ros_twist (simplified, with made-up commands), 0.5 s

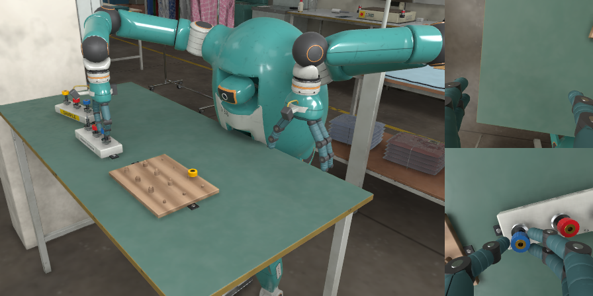R 506 -204 78, 0 1 -100, -33 -94 -1, 23, tips 0 -20 145, 12 20 147, -12 19 147. L 352 361 139, 0 0 -100, 0 -100 0, 126, tips 0 75 145, 12 -74 147, -12 -74 147. Camera 1068 763 531, -67 -60 -43, -67 74 2

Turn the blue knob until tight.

right_twist: {linear: {x: -0.003, y: 0.000, z: 0.000}, angular: {x: 0.00, y: 0.00, z: 1.43}}
right_gripper: {position: 0.026}
right_thumb: {thumb_x: 0.000, thumb_y: -0.002, thumb_z: 0.000}
right_index: {index_x: 0.000, index_y: 0.002, index_z: 0.000}
right_middle: {middle_x: 0.000, middle_y: 0.000, middle_z: 0.000}
left_twist: {linear: {x: 0.000, y: 0.000, z: 0.000}, angular: {x: 0.00, y: 0.00, z: 0.00}}
left_gripper: {position: 0.126}
left_thumb: {thumb_x: 0.000, thumb_y: 0.000, thumb_z: 0.000}
left_index: {index_x: 0.000, index_y: 0.000, index_z: 0.000}
left_middle: {middle_x: 0.000, middle_y: 0.000, middle_z: 0.000}
